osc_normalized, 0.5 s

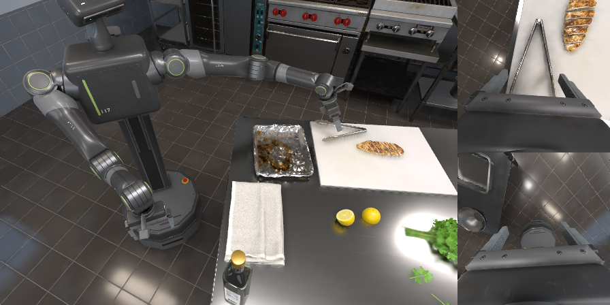R 600 8 31, 0 0 -100, 0 -100 0, 110. L 392 860 84, 16 44 -89, 94 -33 0, 108. Camera 1060 115 834, -64 23 -73, 35 94 -1

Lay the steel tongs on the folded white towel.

[0.003, 0.001, -0.002, 0.000, 0.000, 0.000, -1.00, 0.072, 0.144, -0.289, 0.000, 0.000, 0.000, -0.96]
